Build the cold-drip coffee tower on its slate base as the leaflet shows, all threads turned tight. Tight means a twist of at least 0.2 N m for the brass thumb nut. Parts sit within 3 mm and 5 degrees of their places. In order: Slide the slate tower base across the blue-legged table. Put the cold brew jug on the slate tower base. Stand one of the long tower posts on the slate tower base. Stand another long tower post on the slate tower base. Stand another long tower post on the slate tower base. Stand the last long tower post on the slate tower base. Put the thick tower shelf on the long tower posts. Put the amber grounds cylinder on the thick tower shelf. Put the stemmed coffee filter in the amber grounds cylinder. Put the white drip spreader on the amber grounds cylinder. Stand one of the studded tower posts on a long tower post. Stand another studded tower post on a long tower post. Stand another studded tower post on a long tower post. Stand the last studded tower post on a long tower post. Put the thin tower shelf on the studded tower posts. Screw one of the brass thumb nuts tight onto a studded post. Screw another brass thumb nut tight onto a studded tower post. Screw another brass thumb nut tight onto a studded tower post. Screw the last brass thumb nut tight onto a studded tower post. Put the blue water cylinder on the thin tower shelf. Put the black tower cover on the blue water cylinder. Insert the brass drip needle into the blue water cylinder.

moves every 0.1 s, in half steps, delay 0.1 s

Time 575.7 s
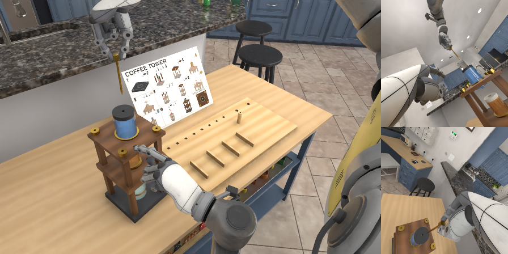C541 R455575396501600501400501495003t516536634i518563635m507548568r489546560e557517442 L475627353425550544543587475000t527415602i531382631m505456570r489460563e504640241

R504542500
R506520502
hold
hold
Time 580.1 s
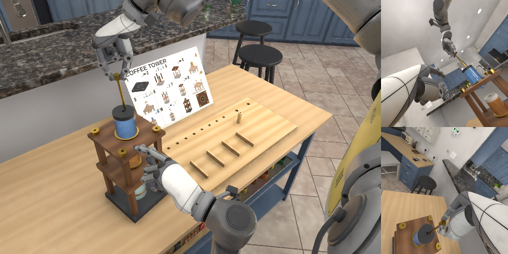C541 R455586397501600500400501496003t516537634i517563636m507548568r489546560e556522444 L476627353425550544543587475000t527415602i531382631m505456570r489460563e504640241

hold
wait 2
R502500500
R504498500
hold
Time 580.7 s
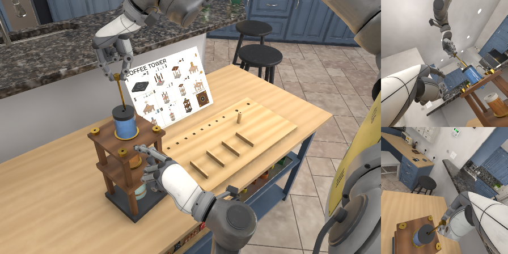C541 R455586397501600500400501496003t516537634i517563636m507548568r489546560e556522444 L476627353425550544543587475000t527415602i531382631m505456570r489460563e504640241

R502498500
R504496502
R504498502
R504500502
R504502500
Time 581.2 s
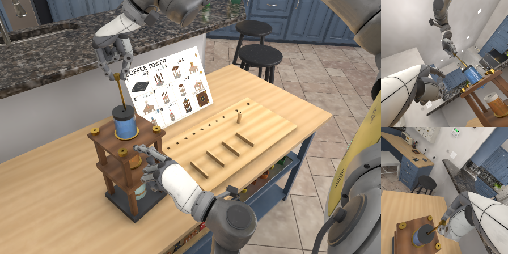C541 R455586397501600500400501496003t516537634i517563636m507548568r489546560e556522444 L476627353425550544543587475000t527415602i531382631m505456570r489460563e504640241

hold
R504502500t501511497i502487495
hold
R506500500
R506498498
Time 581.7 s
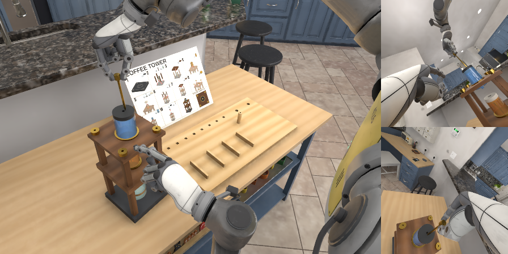C541 R455586397501600500400501496003t516536634i517563636m507548568r489546560e556522444 L476627353425550544543587475000t527415602i531382631m505456570r489460563e504640241

hold
R504496498t501511496
R502496498t501511496
R502500498t501512496
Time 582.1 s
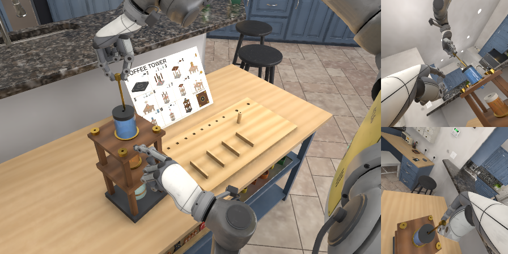C541 R455586397501600500400501496003t516536634i517563635m507548568r489546560e556522444 L476627353425550544543587475000t527415602i531382631m505456570r489460563e504640241

Rt501512497
R504502500t501512497
R504504500t501512497
R506504502t501512496
R504504502t501512496
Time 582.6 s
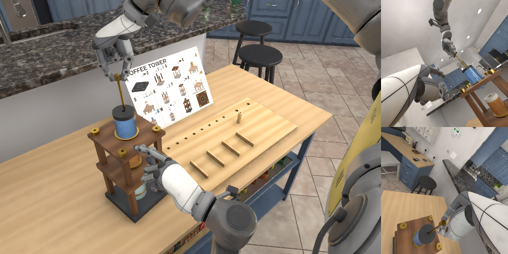C541 R455586396501600500400501496003t516536634i517563635m507548568r489546560e556522444 L476627353425550544543587475000t527415602i531382631m505456570r489460563e504640241

R502504500t501512496
Rt501512497
R502502500t501512497
Rt501512497
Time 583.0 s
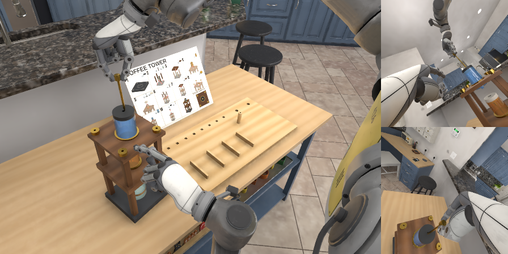C541 R455586397501600500400501496003t516536634i517563635m507548568r489546560e556522444 L476627353425550544543587475000t527415602i531382631m505456570r489460563e504640241

Rt501512496
Rt501512496
Rt501512496
Rt501512497
R506500502t501512497
R504498500t501512497
Rt501512496
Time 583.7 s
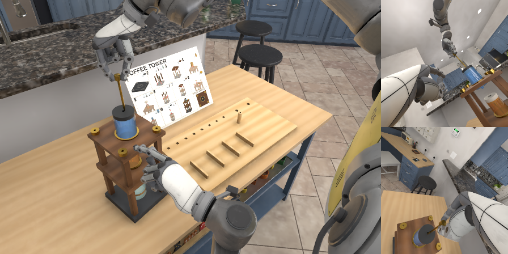C541 R455586397501600500400501496003t516536634i517563635m507548568r489546560e556522444 L476627353425550544543587475000t527415602i531382631m505456570r489460563e504640241

R500498500t501512496
R500496502t501512496
R500498502t500512496
R502500500t500512496
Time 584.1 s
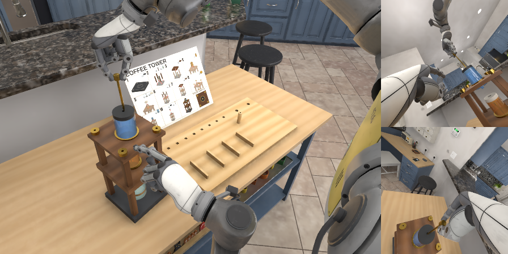C541 R454586397501600500400501496003t516536634i517563635m507548568r489546560e556522444 L476627353425550544543587475000t527415602i531382631m505456570r489460563e504640241

R504502500t500512497
R504502500t500512497
R504502500t500512496
R504502500t500512496
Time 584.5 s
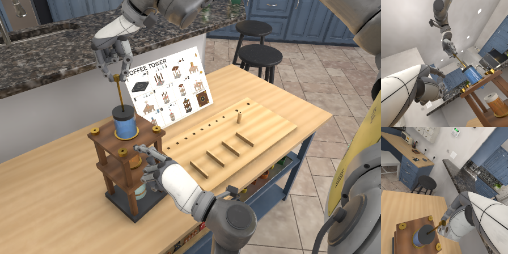C541 R454587397501600500400501496003t516536634i517563635m507548568r489546560e556523444 L476627353425550544543587475000t527415602i531382631m505456570r489460563e504640241

R504504500t500512496
R504504500t500512496
R504504500t500512496
R504502500t500512496
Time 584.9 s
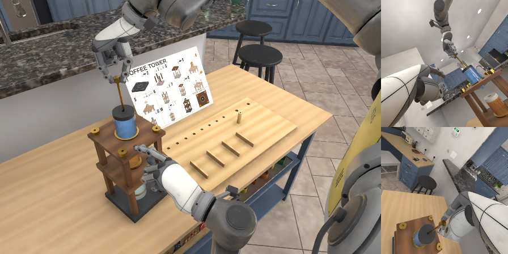C541 R454588397501600500400501496003t516536634i517563635m507548568r489546560e555523444 L476627353425550544543587475000t527415602i531382631m505456570r489460563e504640241

R504502500t500512497
R504502500t500512497
R504504500t500512497
R504504500t500512496
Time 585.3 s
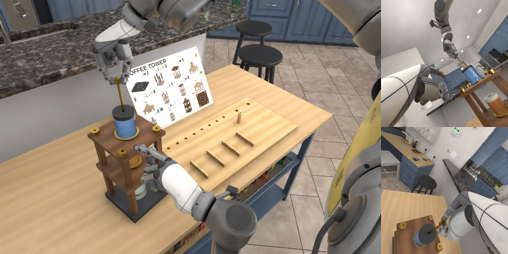C541 R454589397501600500400501496003t516536634i517563635m507548568r489546560e555524444 L476627353425550544543587475000t527415602i531382631m505456570r489460563e504640241

R504504500t500512496
R504502500t500512496
R504502500t500512496
R504504500t500512496
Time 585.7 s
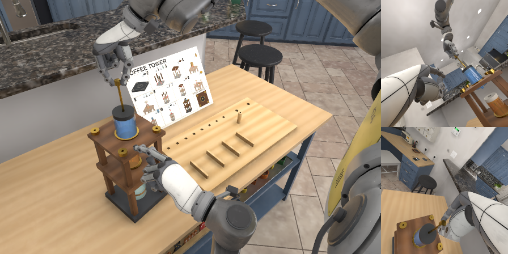C541 R454590397501600500400501496003t516536634i517563635m507548568r489546560e555525445 L476627353425550544543587475000t527415602i531382631m505456570r489460563e504640241

R504504500t500512496
R504504500t500512496
R504502500t500512497
R504502500t500512497
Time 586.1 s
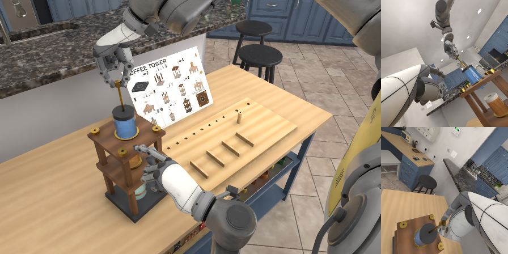C541 R454591397501600500400501496003t516536634i517563635m507548568r489546560e555525445 L476627353425550544543587475000t527415602i531382631m505456570r489460563e504640241

R504502500t500512496
R504504500t500512496
Rt500512496
R502502500t500512496
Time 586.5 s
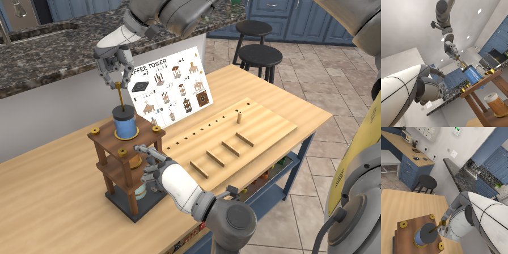C541 R454592397501600500400501496003t516536634i517563635m507548568r489546560e555526445 L476627353425550544543587475000t527415602i531382631m505456570r489460563e504640241

R502502500t500512496
R504504500t500512496
R504504500t500512497
R504504500t500512497
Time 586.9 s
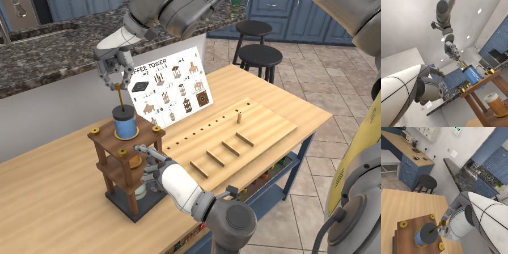C541 R454593397501600500400501496003t516536634i517563635m507548568r489546560e554527445 L476627353425550544543587475000t527415602i531382631m505456570r489460563e504640241

R504502500t500512497
R504502500t500512496
R504502500t500512496
R504504500t500512496
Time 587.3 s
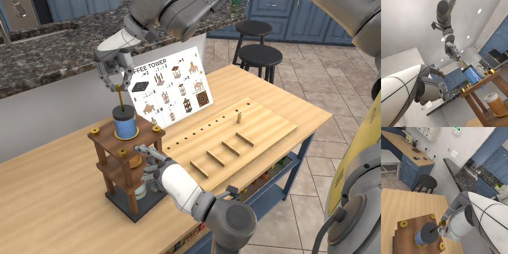C541 R454594397501600500400501496003t516536634i517563635m507548568r489546560e554527445 L476627353425550544543587475000t527415602i531382631m505456570r489460563e504640241

R504504500t500512496
R504504500t500512496
R504502500t500512496
R504502500t500512497
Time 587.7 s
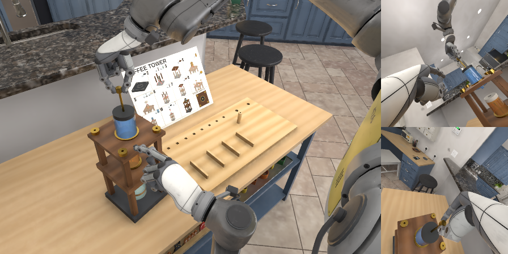C541 R454595397501600500400501496003t516536634i517563635m507548568r489546560e554528445 L476627353425550544543587475000t527415602i531382631m505456570r489460563e504640241

R504502500t500512497
R504502500t500512496
R504502500t500512496
R504504500t500512496
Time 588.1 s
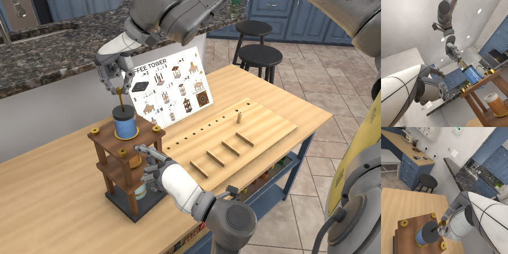C541 R455596397501600500400501496003t516536634i517563635m507548568r489546560e554528446 L476627353425550544543587475000t527415602i531382631m505456570r489460563e504640241

Rt500512496
R502502500t500512496
R502502500t500512496
R504504500t500512497
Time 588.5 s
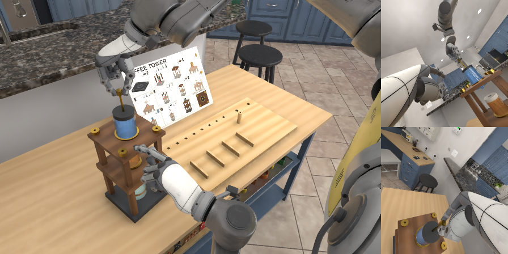C541 R454597397501600500400501496003t516536634i517563635m507548568r489546560e554529446 L476627353425550544543587475000t527415602i531382631m505456570r489460563e504640241

Rt499512497
R504502502t499512497
R504502502t500512496
R504504500t499512496
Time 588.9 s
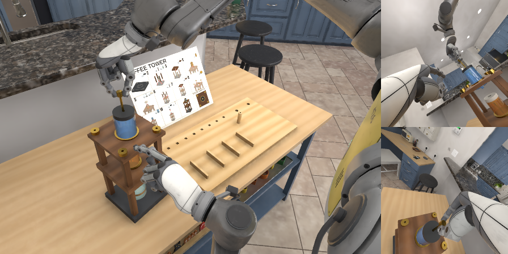C541 R454598397501600500400501496003t516536634i517563635m507548568r489546560e554530446 L476627353425550544543587475000t527415602i531382631m505456570r489460563e504640241

R504504500t499512496
R504504500t499512496
R504502500t499512496
R504502500t499512496
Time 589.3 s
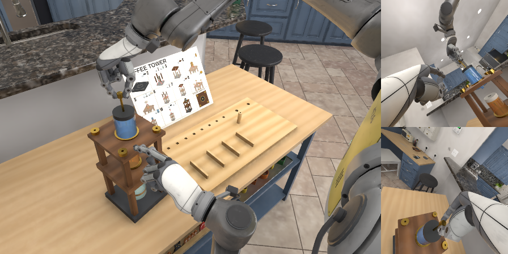C541 R455600397501600500400501496003t516536634i517563635m507548568r489546560e553531446 L476627353425550544543587475000t527415602i531382631m505456570r489460563e504640241

R504504500t499512496
Rt499512496
R502502500t499512496
R502502500t499512497
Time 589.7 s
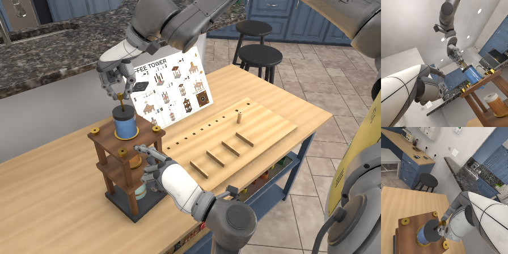C541 R454600397501600500400501496003t516536634i517563635m507548568r489546560e553531446 L476627353425550544543587475000t527415602i531382631m505456570r489460563e504640241

R504504500t499512497
R504502500t499512496
R504502500t499512496
R504502500t499512496
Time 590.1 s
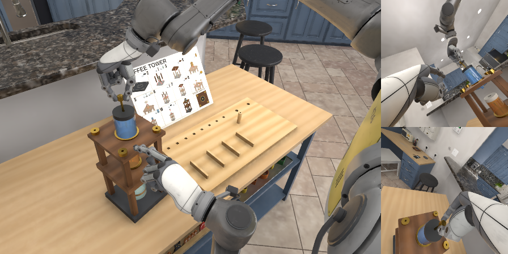C541 R454601397501600500400501496003t516536634i517563635m507548568r489546560e553532446 L476627353425550544543587475000t527415602i531382631m505456570r489460563e504640241

R504504500t499512496
R504504500t499512496
R504502500t499512496
R504502500t499512497
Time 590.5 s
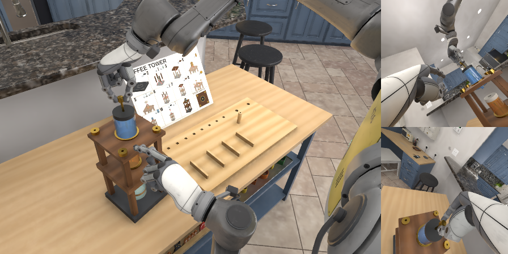C541 R455603397501600500400501496003t516536634i517563635m507548568r489546560e553533446 L476627353425550544543587475000t527415602i531382631m505456570r489460563e504640241

R504504500t499512497
R504504500t499512496
R504502500t499512496
R502502500t499512496
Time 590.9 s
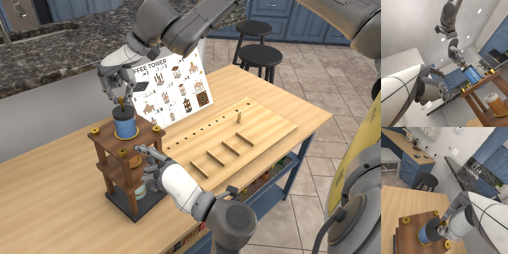C541 R455604397501600500400501496003t516536634i517563635m507548568r489546560e553533447 L476627353425550544543587475000t527415602i531382631m505456570r489460563e504640241

R502504500t499512496
R504504500t499512496
R504502500t499512496
R504502500t499512497
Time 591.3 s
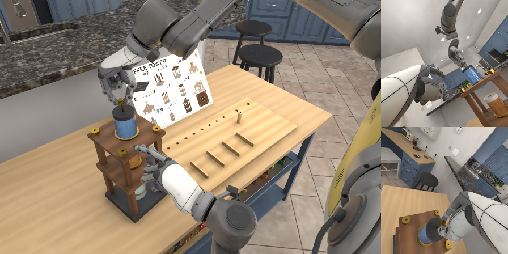C541 R454605397501600500400501496003t516536634i517563635m507548568r489546560e553534447 L476627353425550544543587475000t527415602i531382631m505456570r489460563e504640241

R504502500t499512497
Rt499512496
Rt499512496
Rt499512496
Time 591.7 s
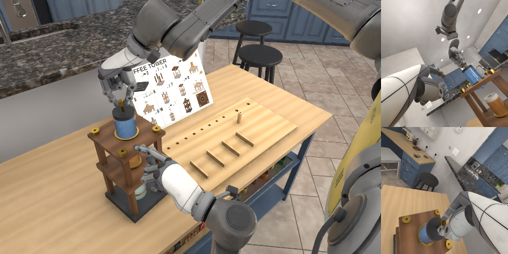C541 R455605397501600500400501496003t516536634i517563635m507548568r489546560e552535447 L476627353425550544543587475000t527415602i531382631m505456570r489460563e504640241

Rt499512496
Rt499512496
Rt499512496
Rt499512496
R504502500t499512497
R504508500t499512497
R504510500t499512496
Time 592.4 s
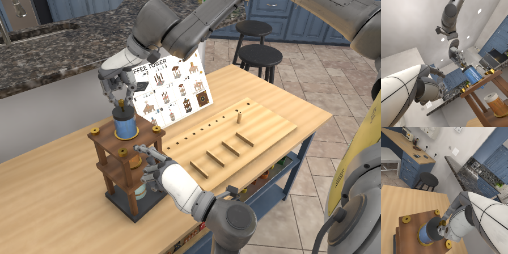C541 R455606397501600500400501496003t516536634i517562635m507548568r489546560e552535447 L476627353425550544543587475000t527415602i531382631m505456570r489460563e504640241

R502510500t499512496
R504510500t499512496
R504510500t499512496
R504510500t499512496
